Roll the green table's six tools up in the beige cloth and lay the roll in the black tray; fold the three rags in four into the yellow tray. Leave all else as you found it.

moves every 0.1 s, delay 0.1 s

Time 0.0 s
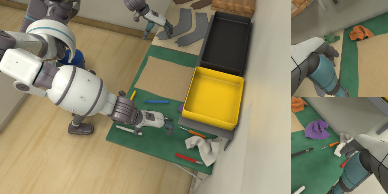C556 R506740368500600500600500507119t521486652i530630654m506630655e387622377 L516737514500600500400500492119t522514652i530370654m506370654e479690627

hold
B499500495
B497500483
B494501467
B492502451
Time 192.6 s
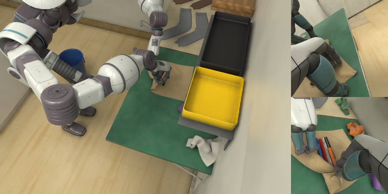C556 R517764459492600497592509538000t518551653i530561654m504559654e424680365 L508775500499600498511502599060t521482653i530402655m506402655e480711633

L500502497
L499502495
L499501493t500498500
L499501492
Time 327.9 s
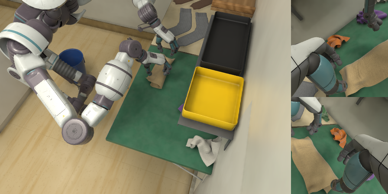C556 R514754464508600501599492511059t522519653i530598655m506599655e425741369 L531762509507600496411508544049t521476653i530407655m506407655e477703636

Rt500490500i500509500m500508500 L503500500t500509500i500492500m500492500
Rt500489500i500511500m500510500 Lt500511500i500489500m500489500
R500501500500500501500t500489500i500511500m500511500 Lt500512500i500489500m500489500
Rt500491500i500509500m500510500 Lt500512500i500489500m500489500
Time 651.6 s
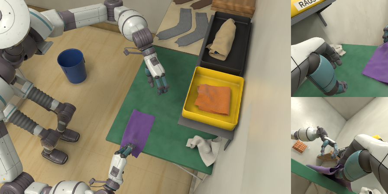C556 R479769363546535582517406530000t518547654i531560654m506561655e346797322 L512746430508596474444525579050t521477653i530407655m506407655e451730567

R502483506496501502500
R503481508495501503500
R504478510495502503500e503485484
R504475513495502503500e504483482
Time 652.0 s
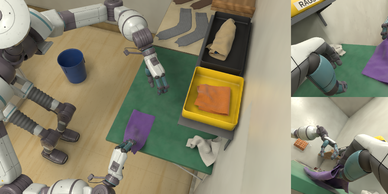C556 R481761367546542578522409536000t518547654i531560654m506561655e347792317 L512746430508596474444525579050t521477653i530407655m506407655e451730567

R504476514494502504500t505519494
R505475514494502504500t505522493i498490496m501494497
R505475514493503503500t505524492i498488495m501493497
R505477515494503504500t506527490i498486494m501492496
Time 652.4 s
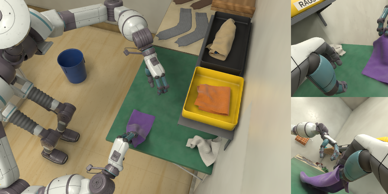C556 R483752372545551573527414543000t518548654i530561654m506561655e350784310 L512746430508596474444525579050t521477653i530407655m506407655e451730567

R506476515494503505500t506529489i499484493m501491495
R507476516494504505500t507532488i499482492m501490495e512470480
R508476517493504505500e513466480
R508476517493504505500i497483492e515467483
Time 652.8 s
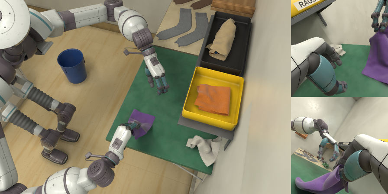C556 R485743378545561566535420549000t518548654i531561654m506562655e355772302 L512746430508596474444525579050t521477653i530407655m506407655e451730567

R508475516494503505500e518468486
R508476515494503504500
R507475514494502502500
R506474514494501500500
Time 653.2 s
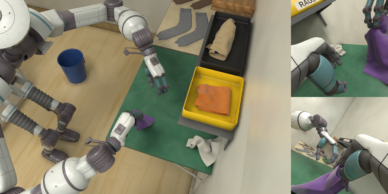C556 R489734384543569558543428555000t518549654i531562655m506562655e362759297 L512746430508596474444525579050t521477653i530407655m506407655e451730567

R506473512495500500500t506528489i498483493m501490495
R506472511495500500500t505521493i498488495m500493496
R506471510495500500500t504516495i498491497m500494497e520475498
R505471510495500500500
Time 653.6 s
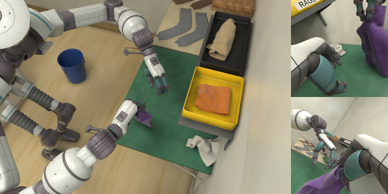C556 R491723389543574552543432560000t519548654i532560654m506562655e371750297 L512746430508596474444525579050t521477653i530407655m506407655e451730567

R505470509494500500500
R505470509494501500500
R505469508494502500500
R505469508494503500500
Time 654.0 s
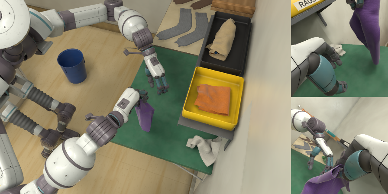C556 R494711392543578546544438565000t518549654i531562655m505562655e380740297 L512746430508596474444525579050t521477653i530407655m506407655e451730567

R504469507493504500500
R504468507493505500500e517466501
R504468507494505500500e515466501
R505468507494506500500
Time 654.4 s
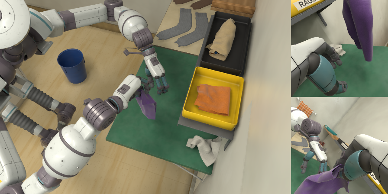C556 R496696395545582534548445568000t518549654i531562655m505563655e387727297 L512746430508596474444525579050t521477653i530407655m506407655e451730567

R505467506494507500500
R505466506494508500500t505518494i498490496
R504469506494509500500t504516495i498491496
R502480503496506500500t505518494i498490496
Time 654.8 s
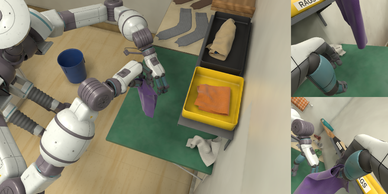C556 R498684397548585523555451567000t518549654i531562655m505563655e393713300 L512746430508596474444525579050t521477653i530407655m506407655e451730567

hold
Rt504516495i499490496
hold
hold
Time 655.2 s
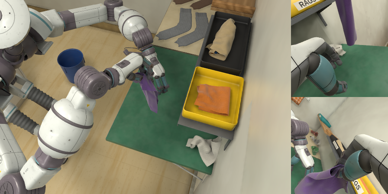C556 R498681397548585519558452566000t518549654i531562655m505563655e394711300 L512746430508596474444525579050t521477653i530407655m506407655e451730567

R500500501
R500500502
hold
hold
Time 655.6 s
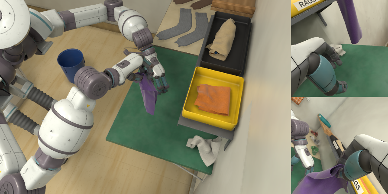C556 R498681397548585520557452566000t518549654i531562655m505563655e394711301 L512746430508596474444525579050t521477653i530407655m506407655e451730567

hold
hold
R502487502498504500500
R504474504497509500500
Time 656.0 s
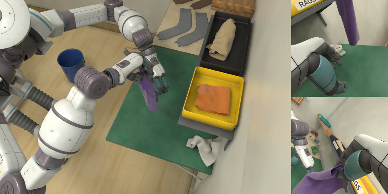C556 R498681397548585519558452566000t518549654i531562655m505563655e395710301 L512746430508596474444525579050t521477653i530407655m506407655e451730567

R505466506497511500500t505518494i498489496e511464509
R505467506498512500500t505520493i498487495m501493497e511466510
R505467504498513499500t505523492i498486494m501492496e511468511
R505469503498514499500t506526491i499484494m501491496e511468513
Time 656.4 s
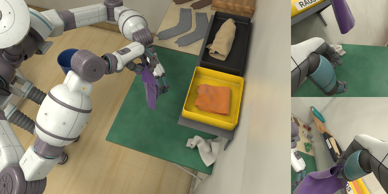C556 R501667399550586508568455558000t518549654i530562655m505562655e400696305 L512746430508596474444525579050t521477653i530407655m506407655e451730567

R506468503497514499500t505523492i499486494m501492496
R505468504497514499500t506525491i499484494m502491496
R506469504498514499500t506528489i498482492m502490495
R507468503500515498500t506530488i499480492
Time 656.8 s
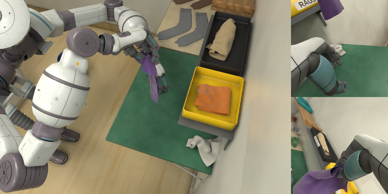C556 R503655399551586495578456545000t518549654i530563655m505562655e404683312 L512746430508596474444525579050t521477653i530407655m506407655e451730567

R507469502501515498500
R507470502501516498500m501489495e507468519
R507471501502516497500
R508472501502516497500
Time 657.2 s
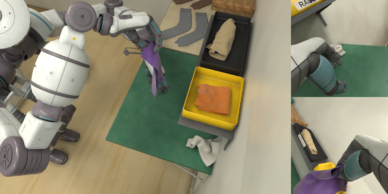C556 R506642400551585485585454526000t517549654i526564655m505562655e408670320 L512746430508596474444525579050t521477653i530407655m506407655e451730567

R510474499503517497500
R512474499503517497500
R513476498504517498500
R514477497504517498500e506476525
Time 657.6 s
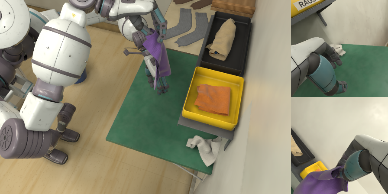C556 R510631399550584477586450503000t517549654i525564655m505562655e411661329 L512746430508596474444525579050t521477653i530407655m506407655e451730567

R514479497504517497500e505476525
R514481497504517497500
R513483497505518497500
R512486497505519498500
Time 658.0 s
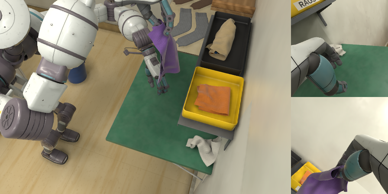C556 R516622397546584471582448479000t517549654i525564655m505562655e414652340 L512746430508596474444525579050t521477653i530407655m506407655e451730567

R512488497504517498500
R512492497502513498500
R513497496501507498500t506528490i503481493m501491495
R515499494t506525490i503482493m501492495
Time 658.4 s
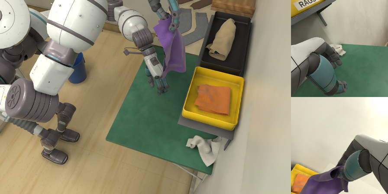C556 R520617396542585467574447459000t518549654i525564655m505562655e416648350 L512746430508596474444525579050t521477653i530407655m506407655e451730567

R518501493t505518494i504487496m501494497
R520502492t505517495i504489496m501495497e504499507
R522502493e503499507
R522501493t503520494i499489496m501495497
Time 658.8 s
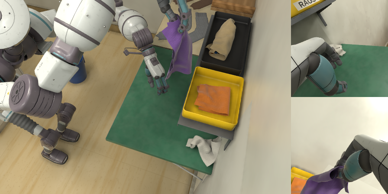C556 R528618393541585466574447458000t520547655i530562655m505561655e418648353 L512746430508596474444525579050t521477653i530407655m506407655e451730567

R522501493t503523492i498488495m501494497
R522502492t503525491i498486494
R521502492t504527490i499484493m501492496
R520501493t504529489i499481492
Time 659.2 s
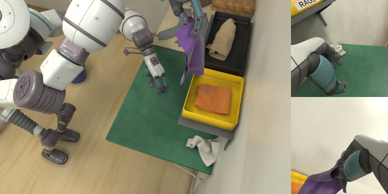C556 R537618390541585467574447458000t520548654i529564655m506561655e420649357 L512746430508596474444525579050t521477653i530407655m506407655e451730567

R517501495t505531488i499479491m501490495
R513501495
R509500497t504528489i498482492m501491495
R506500497t503521493i499486495m501494497
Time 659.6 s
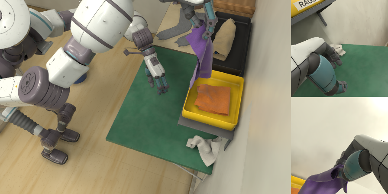C556 R544619387542585467574447458000t520548654i530563655m506561655e422649361 L512746430508596474444525579050t521477653i530407655m506407655e451730567

R503500499t502517495i498490496m500495498
hold
hold
hold
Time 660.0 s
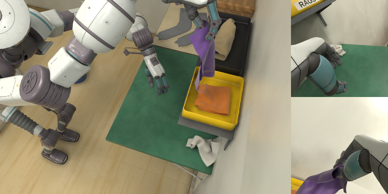C556 R545619387542584467574447458000t519549654i531563655m505561655e422649361 L512746430508596474444525579050t521477653i530407655m506407655e451730567

hold
R500500499
hold
R500500499
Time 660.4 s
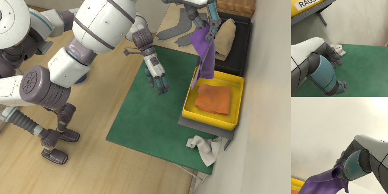C556 R545619387542584467574447458000t519549654i531563655m505561655e422649361 L512746430508596474444525579050t521477653i530407655m506407655e451730567

hold
hold
hold
hold
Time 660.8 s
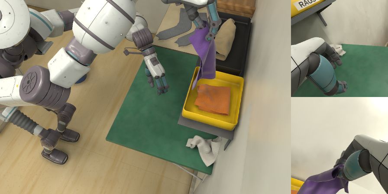C556 R545619386542584467574447458000t519549654i531563655m505562655e422649361 L512746430508596474444525579050t521477653i530407655m506407655e451730567

hold
hold
hold
hold
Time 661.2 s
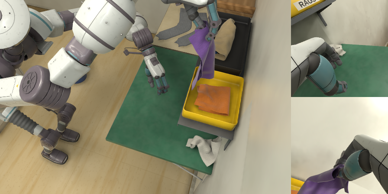C556 R545619386542584467574447458000t519549654i531563655m505562655e422649361 L512746430508596474444525579050t521477653i530407655m506407655e451730567

hold
hold
hold
hold
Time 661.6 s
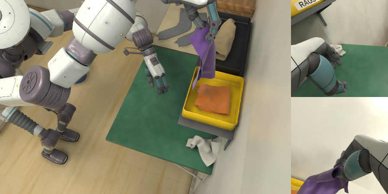C556 R545619386542584467574447458000t519549654i531563655m505562655e422649361 L512746430508596474444525579050t521477653i530407655m506407655e451730567

hold
hold
hold
R500500500500499501500
R500501500500497501500
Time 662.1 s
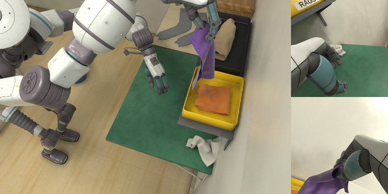C556 R545619387542584467574447458000t519549654i531563655m505562655e422649361 L512746430508596474444525579050t521477653i530407655m506407655e451730567

R499502499500495500500
R499504498501493500500
R498505499501491501500e496505483
R499506499501490501500
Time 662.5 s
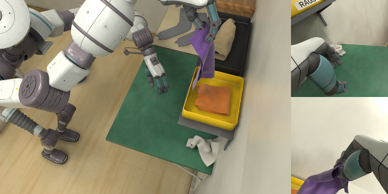C556 R545620386544585470577448464000t519549654i531563655m505562655e421652355 L512746430508596474444526579050t521477653i530407655m506407655e451730567

R498506499501489501500t503518494i499488496m501494497
R498507499501489501500t503516495i499489496m501495497
R499508499501489501500t504518494i498488496
R499509499501489501500t503517494i498490496
